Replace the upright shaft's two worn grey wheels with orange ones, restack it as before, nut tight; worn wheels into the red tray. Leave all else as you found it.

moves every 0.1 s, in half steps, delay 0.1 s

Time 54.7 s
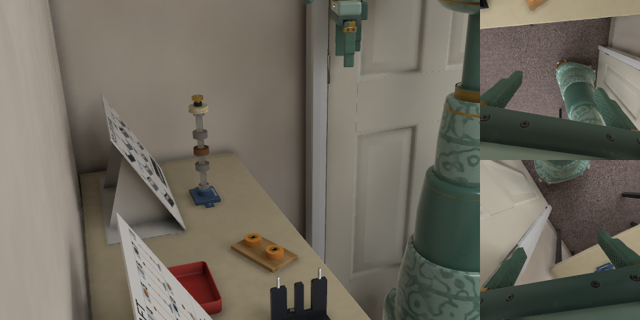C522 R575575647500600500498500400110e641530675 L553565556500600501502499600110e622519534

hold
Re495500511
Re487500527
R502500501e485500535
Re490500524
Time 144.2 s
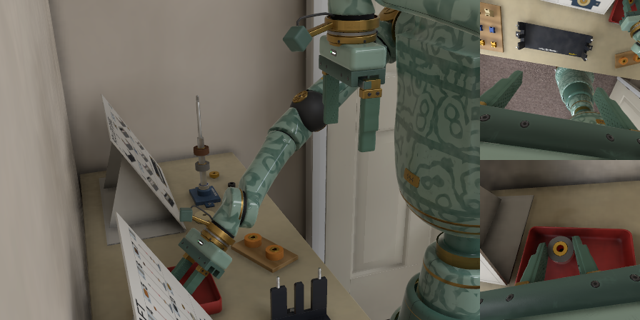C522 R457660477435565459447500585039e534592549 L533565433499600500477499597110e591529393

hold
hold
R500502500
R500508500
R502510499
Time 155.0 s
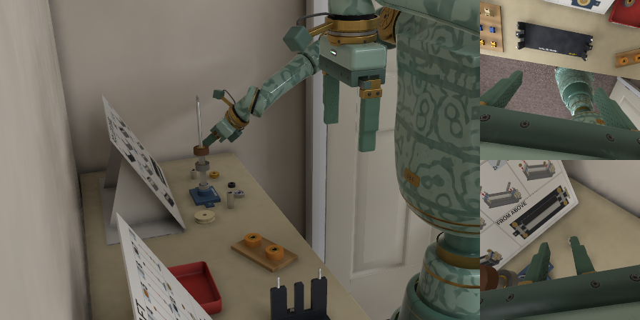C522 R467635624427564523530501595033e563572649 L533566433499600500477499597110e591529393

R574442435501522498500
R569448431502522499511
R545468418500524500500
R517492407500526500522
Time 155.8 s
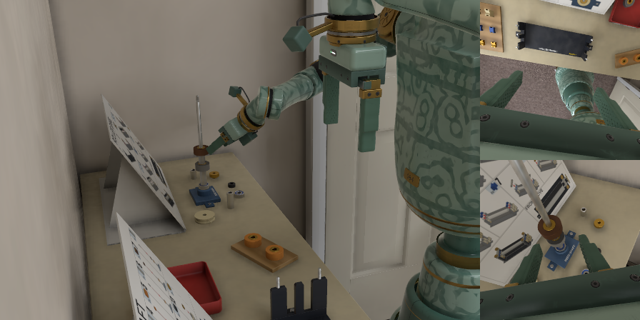C522 R473629597437565543557499582057e551593631 L533566433499600500477499597110e591529393

R449504526
R467500523
R483500513
hold
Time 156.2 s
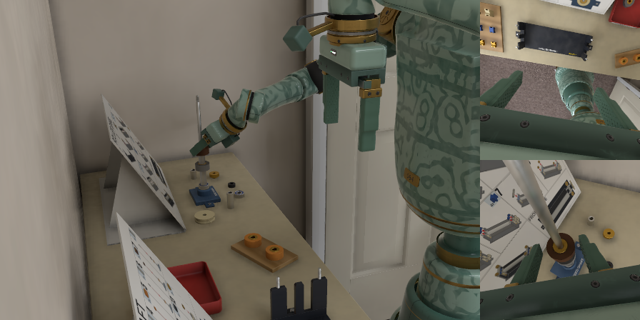C522 R465630601437564544557500582057e549592630 L533565433499600500477499597110e591529393

R500500500
hold
R500498500500500500475
hold
hold
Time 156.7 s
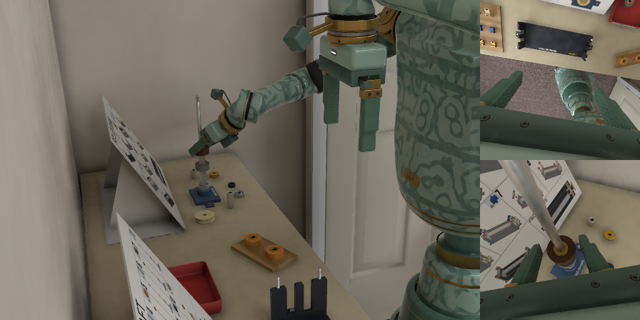C522 R465630601437564544557500582041e549592630 L533565434499600500477499597110e591529393

hold
R500496500
R500474500
R499446498
R499418498
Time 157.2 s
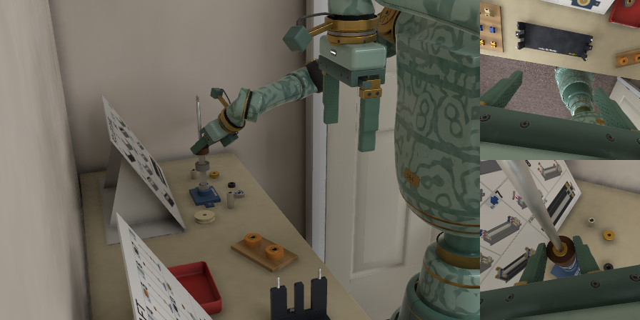C522 R465626601437564544557500582041e548590631 L533565434499600500477499597110e591529393

R499398498
R499386498
R499386498
R499386498
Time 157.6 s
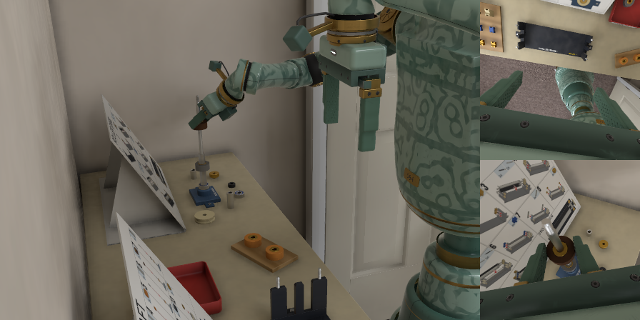C522 R465603601437564544557500582041e545585631 L533565434499600500477499597110e591529393

R501392498
R507410488
R517438477
R534484456500498500500e484494486
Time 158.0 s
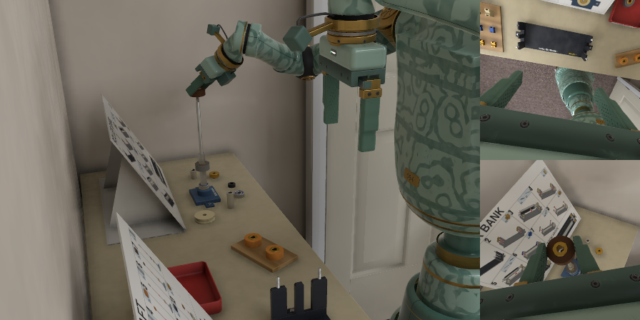C522 R466586599437564543557501583041e539581628 L533565433499600500477499597110e591529393

R547526440500496500500e493492496
R552560437500496500500e498496501
R552580437499496498500e500512494
R546594445499494498500e509534485
